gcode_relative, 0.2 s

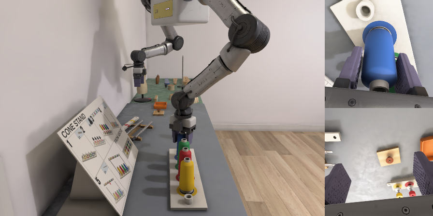R 110 -300 211, 0 0 -100, -57 -82 0, 94. L 186 361 90, 0 -1 -100, -49 87 0, 48. Base. Camera 659 1133 497, -43 -86 -29, -89 45 -1

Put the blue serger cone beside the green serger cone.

T2 G91 G1 X0.0 Y0.0 Z0.0 A0.0 B0.0 C0.0 S58.3
